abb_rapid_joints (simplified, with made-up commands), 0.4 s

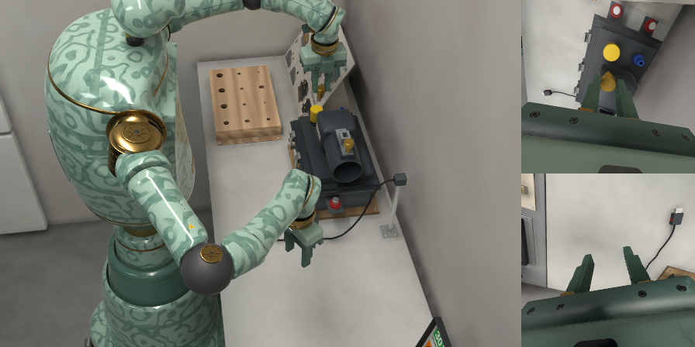R joints 84 68 -91 122 109 -99 51, 387 -309 181, 1 -1 -100, -55 84 -1, 46. L joints 90 32 -75 94 132 -128 26, 496 151 289, -1 0 -100, 99 15 -1, 22. Torso joints 363. Base. Camera 245 -1229 1397, 4 70 -72, 100 -7 -1
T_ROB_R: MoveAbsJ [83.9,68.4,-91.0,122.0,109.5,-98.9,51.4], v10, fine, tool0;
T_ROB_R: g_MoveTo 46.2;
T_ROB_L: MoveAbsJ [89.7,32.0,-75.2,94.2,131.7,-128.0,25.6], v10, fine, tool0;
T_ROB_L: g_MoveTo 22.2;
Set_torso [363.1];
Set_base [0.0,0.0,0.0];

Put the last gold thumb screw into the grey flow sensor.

T_ROB_R: MoveAbsJ [84.1,68.5,-90.9,122.0,109.6,-99.0,51.3], v10, fine, tool0;
T_ROB_L: MoveAbsJ [95.2,14.6,-77.6,76.0,132.0,-126.9,35.8], v300, fine, tool0;
T_ROB_L: g_MoveTo 0.2;
Set_torso [362.2];
Set_base [-0.1,0.0,0.0];
